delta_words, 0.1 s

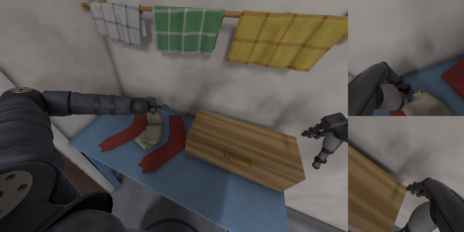R 425 357 217, 0 100 0, 42 0 91, 96, tips 15 -12 123, 21 106 124, 4 106 125, -13 107 122, -28 104 102. L -112 500 534, 1 97 24, -7 24 -97, 0, tips 15 -41 125, 22 -50 126, 8 -50 126, -13 -47 122, -28 -49 109. Base. Head 25 45. Camera 590, 0 71 71, 100 0 0

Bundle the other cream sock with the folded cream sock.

R right 0 L left 1 up 3 near 15 tipaway 3 cw 1t505463480i496522489m498511494r500500500l500500500 B500500500
